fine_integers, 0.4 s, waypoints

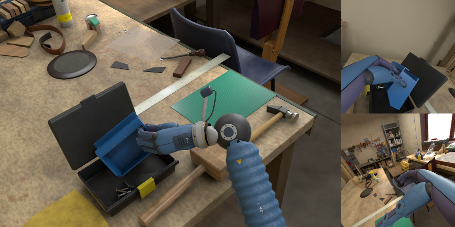R 615 -49 481, 62 59 -52, 71 -71 3, 116, tips 15 -27 139, 23 111 142, 6 111 142, -11 112 137. L 721 411 161, 92 3 -38, -1 -99 -11, 0, tips 14 -36 143, 19 -52 142, 6 -48 141, -10 -44 136. Camera 143 737 799, 61 -42 -67, -64 -77 -9
61451,-4898,48067,-22711,-9687,-12998,11620,1505,-2705,13871,2303,11077,14221,604,11101,14212,-1053,11157,13744,72134,41120,16145,-25434,1090,-17013,0,1448,-3617,14329,1868,-5246,14178,554,-4813,14077,-1030,-4386,13582

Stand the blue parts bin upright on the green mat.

61462,-4958,48064,-22690,-9670,-13000,11620,1502,-2701,13873,2305,11069,14224,606,11094,14215,-1056,11148,13747,72004,29058,16936,-27145,3750,-11224,0,1070,-7015,13517,1858,-2821,12890,535,-3934,13611,-997,-4037,13389
